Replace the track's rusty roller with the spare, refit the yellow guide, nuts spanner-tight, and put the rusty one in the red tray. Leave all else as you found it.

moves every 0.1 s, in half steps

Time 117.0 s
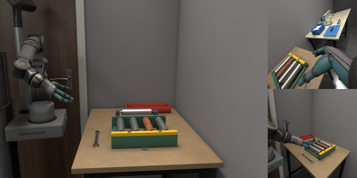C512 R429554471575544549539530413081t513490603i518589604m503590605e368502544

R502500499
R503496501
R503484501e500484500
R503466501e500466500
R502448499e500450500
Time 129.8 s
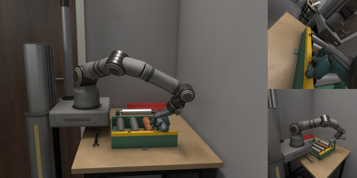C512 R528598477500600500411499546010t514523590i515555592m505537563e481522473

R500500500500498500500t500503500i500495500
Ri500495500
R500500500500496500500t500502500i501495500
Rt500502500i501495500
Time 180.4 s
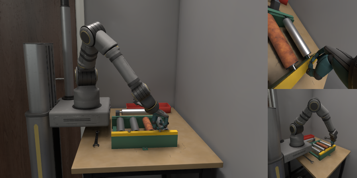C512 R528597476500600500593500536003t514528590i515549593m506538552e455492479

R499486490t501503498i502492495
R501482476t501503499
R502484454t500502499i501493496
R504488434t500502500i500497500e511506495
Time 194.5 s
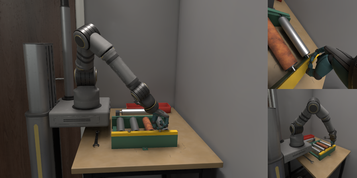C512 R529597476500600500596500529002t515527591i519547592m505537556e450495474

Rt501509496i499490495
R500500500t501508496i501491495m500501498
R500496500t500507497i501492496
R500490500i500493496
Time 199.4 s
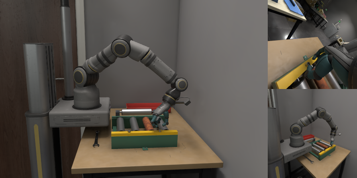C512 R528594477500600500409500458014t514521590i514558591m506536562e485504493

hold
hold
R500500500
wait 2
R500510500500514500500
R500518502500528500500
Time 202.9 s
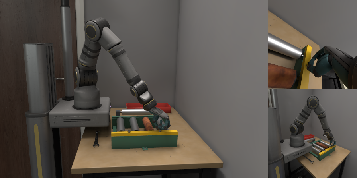C512 R529597475499600500597501476000t517536588i516544592m506538552e458487489

R498498500500526498500e515494522
hold
hold
R496498498496548498500t501510492i505482487
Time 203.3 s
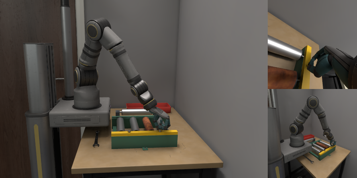C512 R530597475500600500592500460000t516536589i516543592m506538552e459487490

Ri504483486
R494498499i504484487
R488496502500502500500t500504497i502493493m500500502
R483494504500500498500t498492501i499507499m500499504
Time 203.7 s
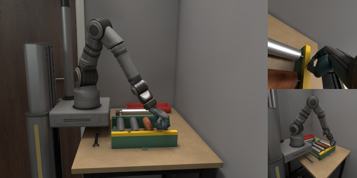C512 R529597475500600499590500457000t516536589i516544592m506538553e460486492

R483494504500498498500t498487501i498514500m500499509
R488496500500498498500t498485502i498514499
R496498498500498500500t499489502i499511500m499500506
R502500498500496500500i500504500
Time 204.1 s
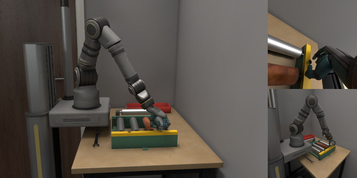C512 R527596475500600499591499459014t514522590i514560591m505537562e458485492

Rt500498500
R502500498500502500500i500498500
R500500498500524500500
R500500498500552500500e527494538
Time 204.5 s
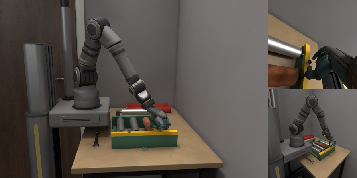C512 R527596475500600500589499454014t514521590i514559591m505537562e458485492

R502498500500586498500
R500498500500610498500
R498500500500630500500
R494502501502640500500e560530508
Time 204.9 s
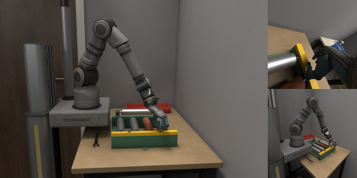C512 R528596475502600499548498412014t514521590i514558591m505537562e465485499

R493502505502646502500
R493502507502646502500
R495500507502648502500
R497502508502646502500
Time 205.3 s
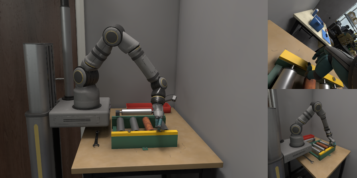C512 R527596475501600499480499402014t514521590i514558591m505537562e476492498

R497502508502646500500
R499502506502646500500
R499500504502646500500
R501500504502646500500
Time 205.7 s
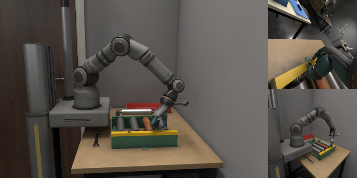C512 R527596476501600499410501456014t514521590i514558591m505537562e485503494

R502500502502646500500e512566437
R504500502502646500500e489568412
R502500500502646500500e465566395
R502498498502646500500e443558392
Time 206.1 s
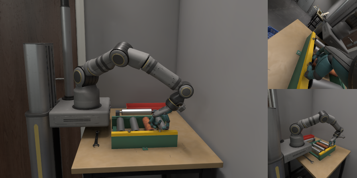C512 R527597477501600499406501534014t514521590i514558591m505537562e485513483

R502498498502646500500e421548395
R502496498500640500500e407538404
R502496498500602500500
R502496498500558500500
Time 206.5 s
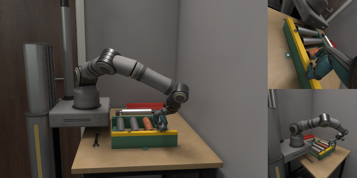C512 R527596476500600499450501587014t514521590i514558591m505537562e473520468

hold
hold
hold
hold
R500504502500476500500e505524495
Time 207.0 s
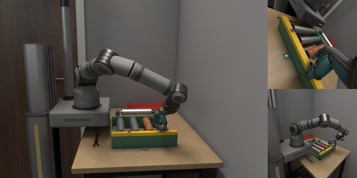C512 R528596476500600499455501589014t514521590i514558591m505537562e471520466

R500508502500458500500t500502500i500497500
R502508502500458500500t500504500i500495500
hold
Rt501503500i501495500
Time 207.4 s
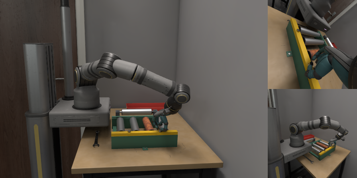C512 R528597477500600499439501579010t514523590i514555592m505537562e473524466

R500502500500496500500t501502500i501495500
R500500500500496500500t500502500i500495500
Rt500502500i500495500
R500500500500496500500t500503500i501495500
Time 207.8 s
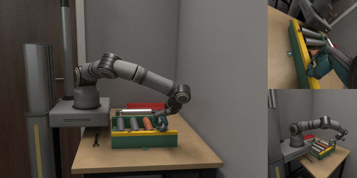C512 R528598477500600499437501578005t515526590i515550592m505537562e474524466

R500500500500496500500t500501500i501495500
R500500500500496500500t500501499i501497498
R500500500500492500500t501508496i502491494m500500498
R500500500500474500500t502515492i503486490m500500497
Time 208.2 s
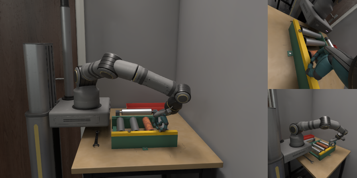C512 R528598477500600499435501576003t515526590i516548592m505537562e474524467

R500500500500450500500t502516491i503485489
R498500500500412500500t502518491i502483489m501500497
R498500502500380500500
R498500500498356502500m500500497
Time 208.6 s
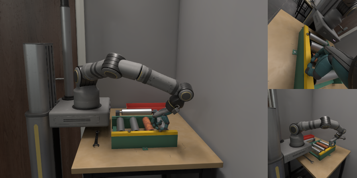C512 R527597477501600499411501546003t518527591i515548592m506537558e478524470

R498502500498346502500t499518490i504483488
R498502500498342502500e503464521
R499500504500340502500t497516490i504484488m500500498
R503498504500340502500t497510495i503485490m500500498
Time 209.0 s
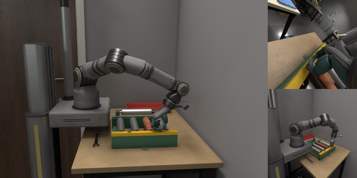C512 R526598475501600499407501464000t520536587i516543589m505537556e480519474

R503498504500340502500t497510494i503486492m500500498e460442499
R503500504500340502500t497510494m500500498
R503500506498340502500t497511493i503485491m500501498
R501500508498338502500t497512492i503485490e417438489
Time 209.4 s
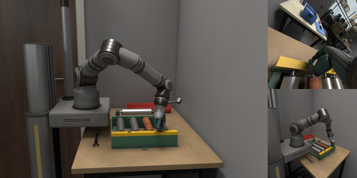C512 R527597474501600500457500410000t521537588i516542590m505537554e472509473

R499500508498338502500e403442488
R499500510500338502500t497512492i504484489e393450486
R497502510500340502500e389458488
R497502512500340502500i504484488e394466493
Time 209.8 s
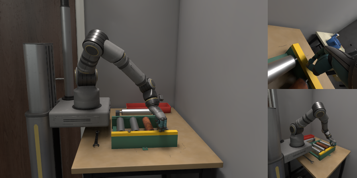C512 R528597474501600500551499414000t522539588i516542591m505538553e457501471

R496502514500338502500t496511492e413470503
R494504515500338502500e456462527
R494504515500338500500i504483488e519450559
R494502513500338498500e561462562
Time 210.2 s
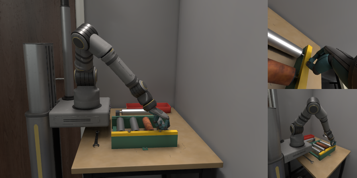C512 R529597474500600499599500484000t522542588i516543591m505538553e449494475

R492500513500338498500e572494533
R487500506500340500500
R486500502500340502500
R484502498499342504500i504483487
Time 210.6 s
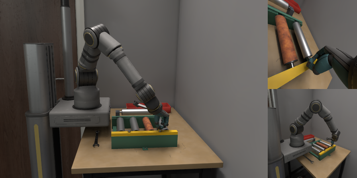C512 R530597477502600499582499557000t522541588i516543591m505538552e460495478

R484502496498342504500
R485502494498342504500t495510492i504482487
R487502492498342504500
R489502489498342504500
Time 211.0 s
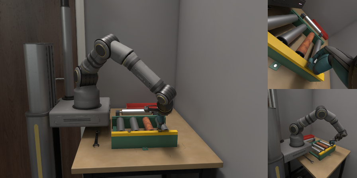C512 R529597478501600499498501600000t522541588i516543591m505538552e471506475

R493502489498350504500t497509492i504483487
R496502487500392502500t496502495i502490492m500500502
R500502488500440502500t495489501i499505498m500499503
Rt494480502i498516501m500499508
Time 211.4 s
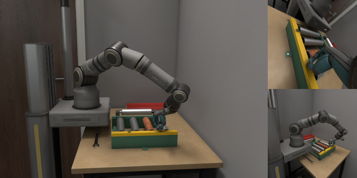C512 R527597478501600499437501577000t522539588i516544591m505538554e480513478

R503502492500500502500t494481501i497516501m500499505
R502500498500524500500t494484502i498514501
R500500500500550500500t496492501i499505500m500500504
R500498500500588500500t498497501
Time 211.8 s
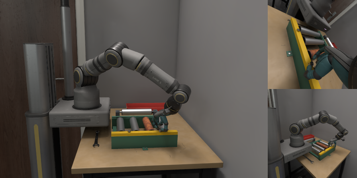C512 R528598476501600499443501582017t515519590i514561592m505536560e480513477

R502498498502620498500t499500500i500499500
R502498498502642498500t500501500i500499500
R502498496502654498500t500501500i500499500
R501498496502658500500
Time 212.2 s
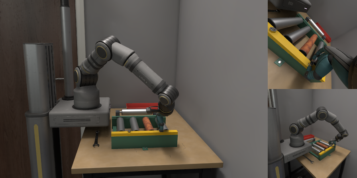C512 R528597476501600499509501600016t514519590i514559592m505536563e470505474

R501498496502658500500t500501500i500499500
R501500496502658498500
R499500496502658498500
R497502496500654498500
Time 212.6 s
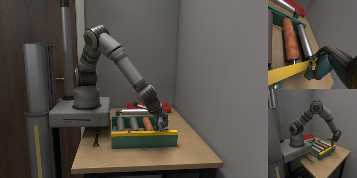C512 R529597476501600500576499565015t514520590i514559592m505537563e458494478

R493504495500650502500
R490504497499648504500e423532442
R491500495502650502500
R495494495500654500500
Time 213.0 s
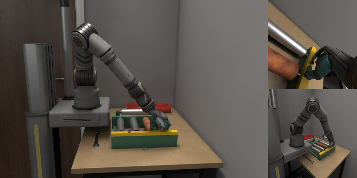C512 R527598476499600500597501478015t514520590i514559592m505537563e447496473

R499492496498654498500e553536480
R500494498496618498500e563526496
R500498500496572499500
R500498498496530499500
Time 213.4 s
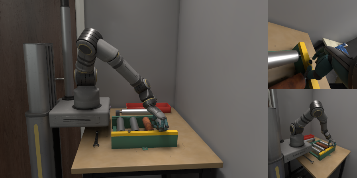C512 R527597476501600500560500420015t514520590i514559592m505537563e454501470

hold
hold
hold
R502500500500494500500t500504500i500495500
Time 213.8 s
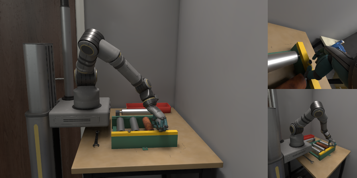C512 R527597475500600499557499418015t514520590i514558592m505537563e455501470

R502500500500490500500i501495500
R502500500500488500500t500504500i501495500
R500498498500490500500t500503500i501495500
Ri500495500
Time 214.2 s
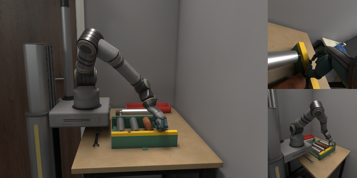C512 R527597475501600500561499421007t514525590i515552592m505537563e454500470

R500498500500494500500t500502500i500495500
R502500500t500502500i500495500
R502500500500496500500t500503500i500499500
R502500500500496500500t500503500
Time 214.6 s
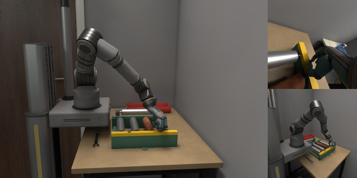C512 R527597475501600499563499422003t514527591i515549592m505537563e453500470

R500500500500492500500t500504500
R502500500500474500500t501502499i501495498m500500499
R502500500500452500500t501502498i501494497m500500498e466496496
R502502500500424500500i501493497
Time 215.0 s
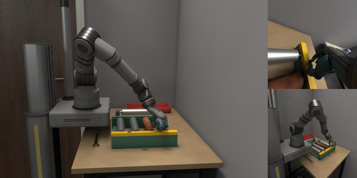C512 R527597475501600500575499433002t515528590i515548592m505537561e451499471

R502502500500402502500t500503498m500500498e452488500
R502502502500386502500t500504498m500500498
R499504504500380502500t500505498m500500498
R501502504500378498500i501493497m500500498
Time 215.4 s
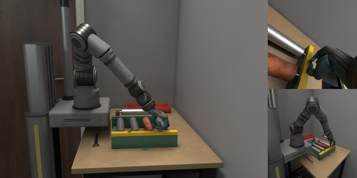C512 R528597475499600500599501488002t514529589i515550592m505537559e446495473

R501500504500378498500t501505498i502492497
R503496504498378498500i502490496m500500498
R499498504498384500500t502506498i502490495
R496500501500416502500t502507497i501490495
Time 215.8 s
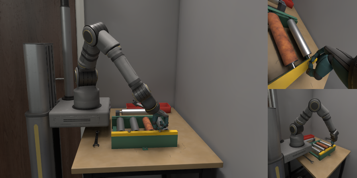C512 R529597476502600499586499551002t514528590i516548592m505537557e457492481

R494502501499452504500
Rt502509496i502489494m500500499
hold
Rt503510496i503488493
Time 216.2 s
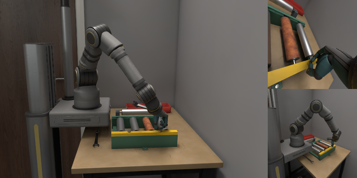C512 R529597476500600499578500562002t514528590i515549593m505537556e460494480

hold
Rt503511495i503486492m500501498
Rt503509495i503488493
R496500499t502507496i502489494m500500498
Rt502506497i502490495m500500498
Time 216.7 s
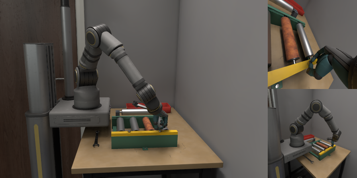C512 R529597476500600499578500563002t514529590i515549593m506537554e460494480

R496496499t502505497i502491495
R496490499t502504498
R495484493i502492495
R497482477i501492496
